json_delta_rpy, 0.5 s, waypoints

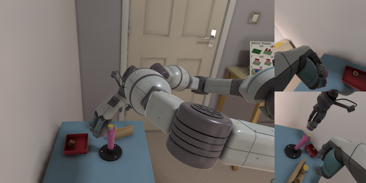R 757 -230 167, 38 0 -92, 75 58 31, 31, tips 21 33 153, 33 84 154, 9 84 154. L 823 -7 205, 25 -8 -97, -43 -90 -4, 48, tips 22 -23 153, 29 -91 155, 6 -91 154. Camera 648 692 781, 4 -87 -48, -99 -9 6

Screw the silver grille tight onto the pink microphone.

{"right": {"position": {"x": -0.2, "y": 0.1, "z": -0.2}, "thumb": {"thumb_x": 0.1, "thumb_y": 0.0, "thumb_z": 0.1}, "index": {"index_x": 0.0, "index_y": -0.1, "index_z": 0.0}, "middle": {"middle_x": 0.0, "middle_y": 0.2, "middle_z": 0.1}}, "left": {"position": {"x": -10.3, "y": -27.5, "z": 17.0}, "rotation": {"roll": -1.0, "pitch": 8.0, "yaw": 24.4}, "grip": 0.28, "thumb": {"thumb_x": 0.5, "thumb_y": -12.3, "thumb_z": -1.9}, "index": {"index_x": -0.5, "index_y": 8.9, "index_z": -1.4}, "middle": {"middle_x": 0.4, "middle_y": 4.0, "middle_z": -1.0}}}
